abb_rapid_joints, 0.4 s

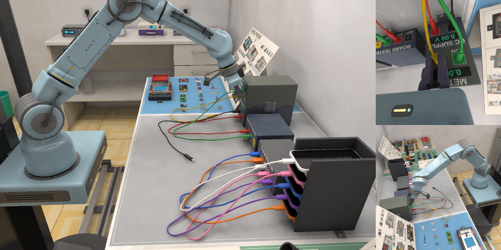R joints -34 41 -23 82 2 41 0, 689 201 126, 42 0 -91, 0 100 0, 9. Torso joints 489. Base. Camera 461 -761 532, 4 87 -48, 100 -4 0
MoveAbsJ [-34.0,41.5,-23.2,82.2,1.8,41.3,-0.1], vmax, fine, tool0;
g_MoveTo 9.3;
Set_torso [489.2];
Set_base [0.0,0.0,0.0];

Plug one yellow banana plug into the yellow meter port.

MoveAbsJ [-34.2,41.3,-23.3,82.7,1.9,40.7,0.1], vmax, fine, tool0;
g_MoveTo 19.5;
Set_base [-0.1,0.1,0.0];
